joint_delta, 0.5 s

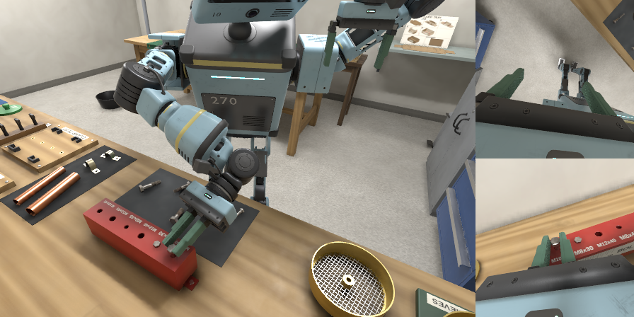R joints 127 -2 -118 74 -140 95 118, 686 -73 95, 77 -54 -34, -57 -82 1, 18. L joints 27 129 43 116 -38 99 -132, 323 287 352, 0 0 -100, 0 -100 0, 110. Torso joints 355. Base. Camera 968 60 504, -81 -5 -58, -8 100 2

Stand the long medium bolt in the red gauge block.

R485495493490492495508482 L499500500500500500500500 B500500500
